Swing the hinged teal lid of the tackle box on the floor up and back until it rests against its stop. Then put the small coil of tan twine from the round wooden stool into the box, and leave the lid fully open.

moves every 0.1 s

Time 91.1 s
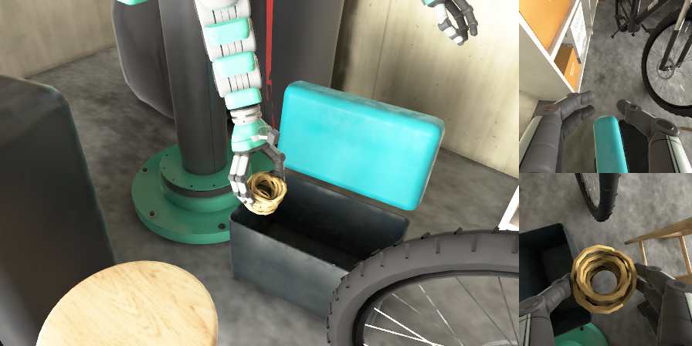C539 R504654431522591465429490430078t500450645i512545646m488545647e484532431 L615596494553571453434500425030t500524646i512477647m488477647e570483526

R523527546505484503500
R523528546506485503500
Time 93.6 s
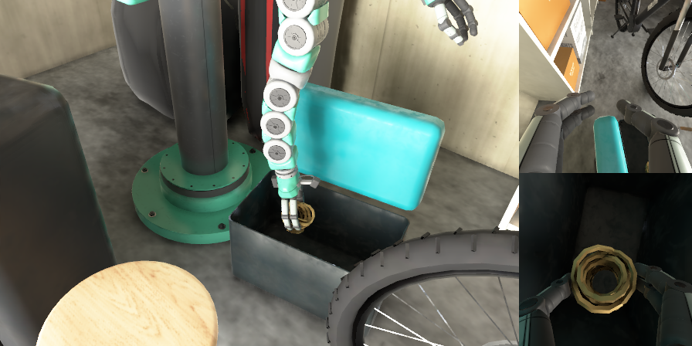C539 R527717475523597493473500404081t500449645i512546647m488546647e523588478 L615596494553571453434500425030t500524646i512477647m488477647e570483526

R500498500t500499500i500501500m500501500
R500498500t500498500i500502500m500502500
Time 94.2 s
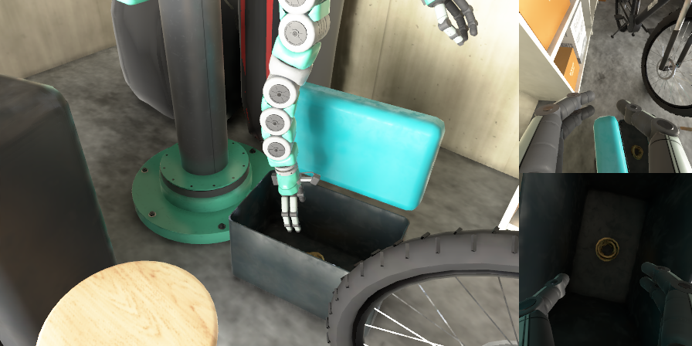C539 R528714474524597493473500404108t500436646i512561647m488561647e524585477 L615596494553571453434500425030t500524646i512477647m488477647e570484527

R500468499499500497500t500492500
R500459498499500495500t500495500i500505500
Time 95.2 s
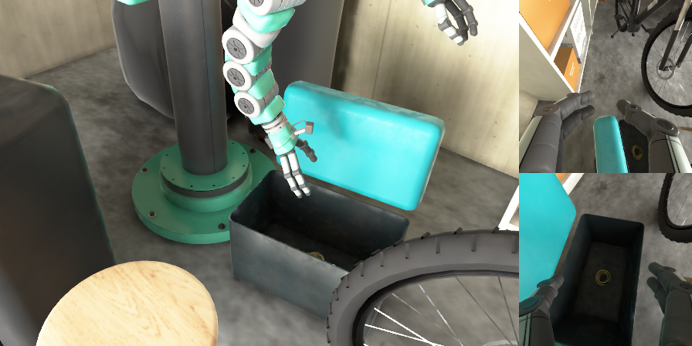C539 R531673467554583484473500404120t500431645i512568646m488568647e508558454 L615596494553571453434500425030t500524646i512477647m488477647e570483527

R501494498
hold
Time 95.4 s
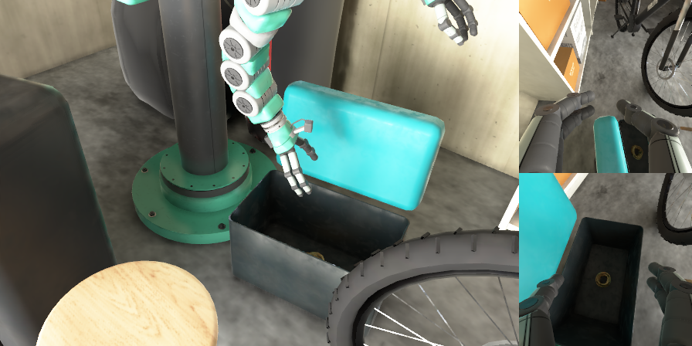C539 R531672466555582484473500404120t500431645i512568646m488568647e507558453 L615596494553571453434500425030t500524646i512477647m488477647e570483527

hold
hold
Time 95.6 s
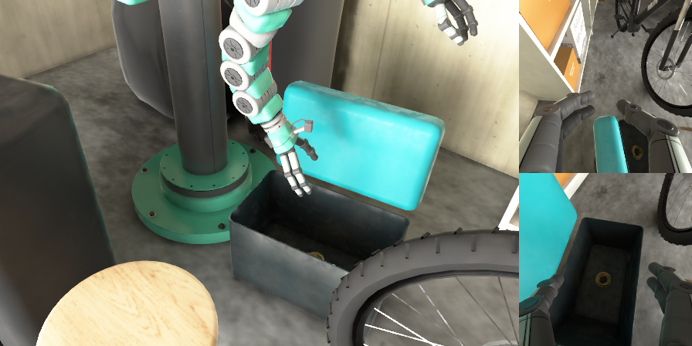C539 R531672466555582484473500404120t500431645i512568646m488568647e506558453 L615596494553571453434500425030t500524646i512477647m488477647e570484527

hold
hold
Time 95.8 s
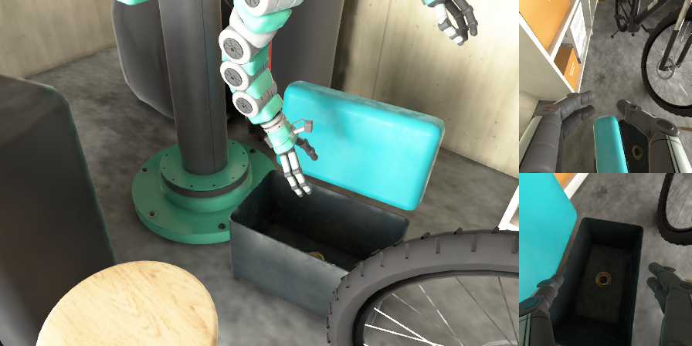C539 R531672466555582485473500404120t500431645i512568646m488568647e506558453 L615596494553571453434500425030t500524646i512477647m488477647e570483526

hold
hold
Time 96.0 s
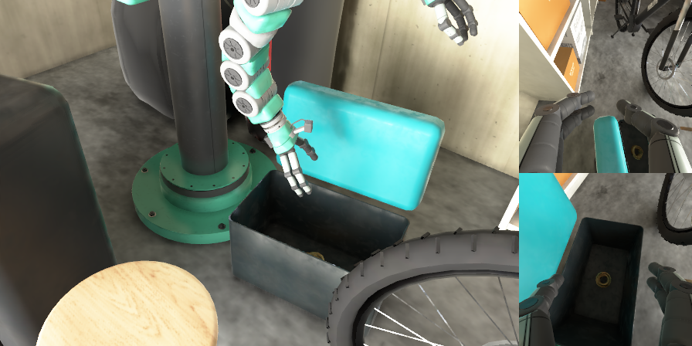C539 R531672466555582485473500404120t500431645i512568646m488568647e506558453 L615596494553571453434500425030t500524646i512477647m488477647e570484526

hold
hold
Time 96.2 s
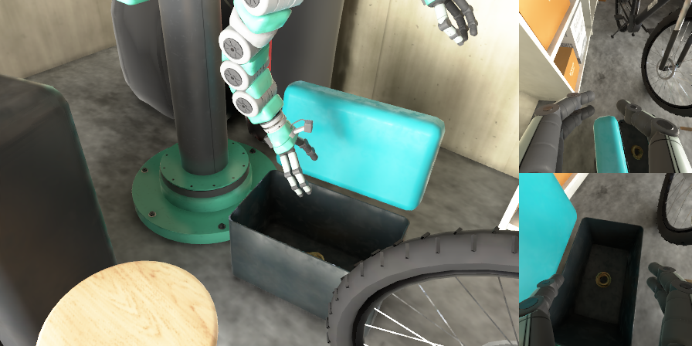C539 R531672466555582485473500404120t500431645i512568646m488568647e506558453 L615596494553571453434500425030t500524646i512477647m488477647e570483526

done
